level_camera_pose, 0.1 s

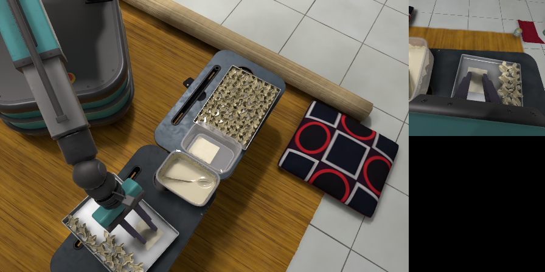R -107 965 158, 42 84 -35, -64 0 -77, 33. Camera 1197, 5 90 43, 100 -5 0
R473741290542584465436500423033

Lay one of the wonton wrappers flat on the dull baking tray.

R473742290542584466436500423033
